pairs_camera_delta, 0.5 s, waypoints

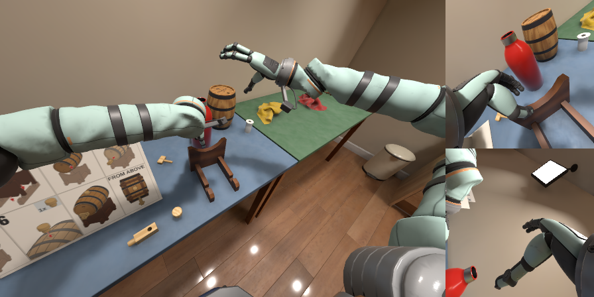R 33 -205 414, -73 0 69, -59 -52 -62, 81, tips 13 -20 98, 18 99 98, 3 100 99. L -77 -28 523, 17 61 77, 43 66 -62, 36, tips 13 -15 104, 18 -64 105, 3 -63 105. Base. Head -24 32. Camera 490, 9 -72 -69

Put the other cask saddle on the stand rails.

R: position x=+0 y=+0 z=+0 rotation rx=+0.0 ry=-0.1 rz=+0.1 thumb thumb_x=+0 thumb_y=+0 thumb_z=+0 index index_x=+0 index_y=+0 index_z=+0 middle middle_x=+0 middle_y=+0 middle_z=+0 | L: position x=-51 y=-83 z=-172 rotation rx=-0.5 ry=+0.0 rz=-0.1 grip=+1 thumb thumb_x=+0 thumb_y=+1 thumb_z=+0 index index_x=+0 index_y=+0 index_z=+0 middle middle_x=+0 middle_y=+0 middle_z=+0 | base forward=+0 left=+0 turn_left=+0.0
